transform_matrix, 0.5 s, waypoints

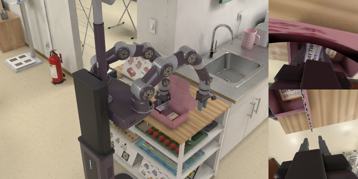R 511 -286 173, 1 0 -100, 100 -3 1, 36. L 443 -9 62, -1 1 -100, -2 -100 -1, 55. Base. Camera -870 -1142 1393, 56 61 -57, 73 -68 -1
right matrix: 0.026 1.000 0.013 0.511 1.000 -0.026 0.005 -0.286 0.005 0.013 -1.000 0.173; gripper: 0.036
left matrix: 1.000 -0.023 -0.007 0.443 -0.023 -1.000 0.009 -0.009 -0.007 -0.009 -1.000 0.062; gripper: 0.055
base: 0.000 0.000 0.000

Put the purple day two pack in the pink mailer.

right matrix: 0.026 1.000 0.012 0.511 1.000 -0.026 0.003 -0.286 0.003 0.012 -1.000 0.173
left matrix: 1.000 -0.016 -0.002 0.439 -0.016 -1.000 0.003 -0.007 -0.002 -0.003 -1.000 0.015; gripper: 0.070
